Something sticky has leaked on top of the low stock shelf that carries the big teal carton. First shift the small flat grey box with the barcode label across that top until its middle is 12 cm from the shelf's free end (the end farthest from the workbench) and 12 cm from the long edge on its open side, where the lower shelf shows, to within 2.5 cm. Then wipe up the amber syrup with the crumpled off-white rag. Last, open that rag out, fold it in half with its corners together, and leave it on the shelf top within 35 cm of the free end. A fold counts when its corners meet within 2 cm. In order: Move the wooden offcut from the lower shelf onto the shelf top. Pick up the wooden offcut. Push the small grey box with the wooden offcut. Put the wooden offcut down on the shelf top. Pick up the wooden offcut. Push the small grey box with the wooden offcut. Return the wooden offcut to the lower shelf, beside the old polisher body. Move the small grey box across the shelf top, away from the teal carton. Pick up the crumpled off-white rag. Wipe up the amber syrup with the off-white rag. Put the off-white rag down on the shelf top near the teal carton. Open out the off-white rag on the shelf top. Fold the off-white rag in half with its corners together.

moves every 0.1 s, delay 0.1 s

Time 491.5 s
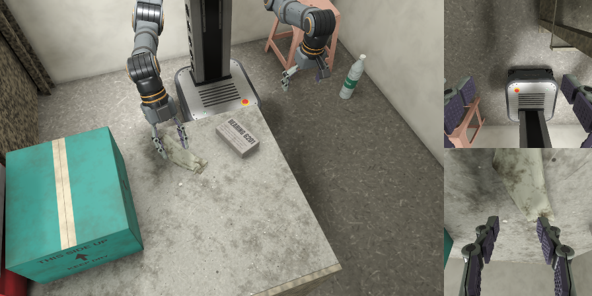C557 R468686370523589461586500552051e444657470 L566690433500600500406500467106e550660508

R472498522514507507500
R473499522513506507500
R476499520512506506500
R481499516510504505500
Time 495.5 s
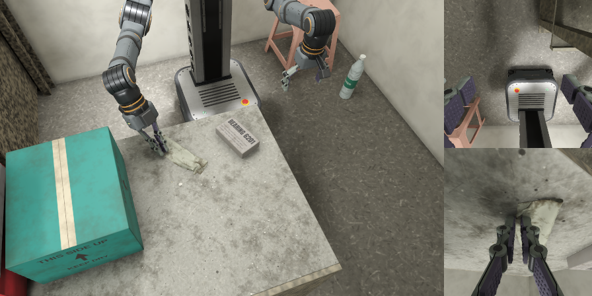C557 R458696375535588469565500576002e433659473 L566690433500600500406500467106e550660508

hold
R501500502
hold
hold
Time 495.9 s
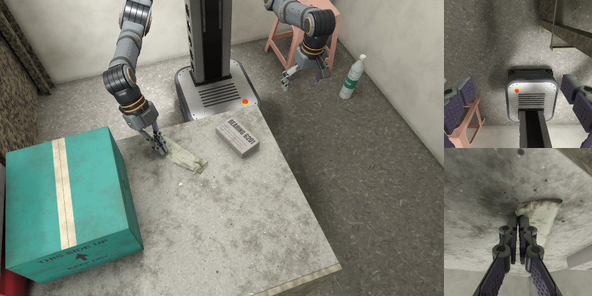C557 R459696376535588469565500576001e433659473 L566690433500600500406500467106e550660508

hold
hold
R501497502
R502495502
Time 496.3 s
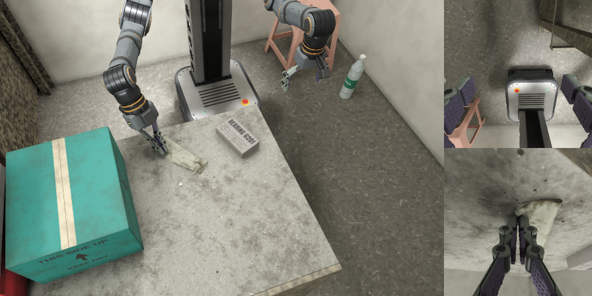C557 R459696376535588469565500576001e433659473 L566690433500600500406500467106e550660508

R502492503
R502491503
R502490503
R502492502
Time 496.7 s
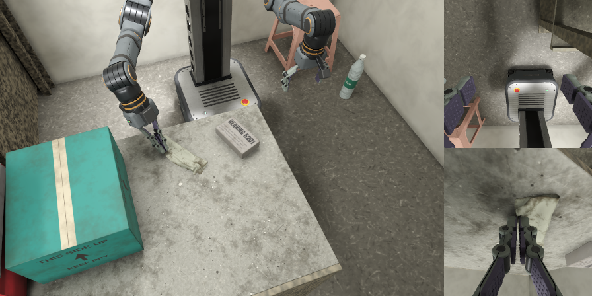C557 R459694376535588470565500576001e433659474 L566690433500600500406500467106e550660508

hold
R501496502
hold
hold
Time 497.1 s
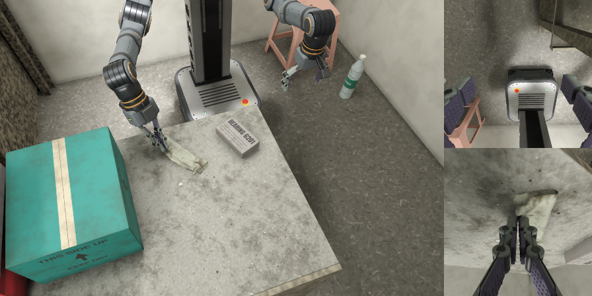C557 R459693376535588470565500576001e433659473 L566690433500600500406500467106e550660508

hold
R500499501
hold
hold
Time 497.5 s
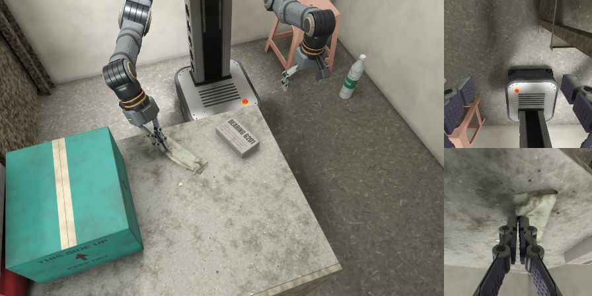C557 R459693376535588470565500576001e433659473 L566690433500600500406500467106e550660508

hold
R502497501504500504500
R503495500507500508500
R504493500510500512500
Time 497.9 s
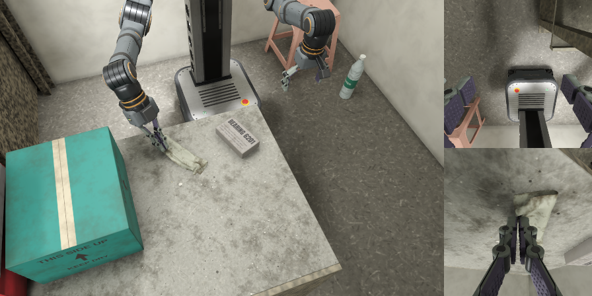C557 R459693376534590472565499576001e433658473 L566690433500600500406500467106e550660508

R504493500511500513500
R504492500511500513500
R504492500510500513500
R502494501507500509500
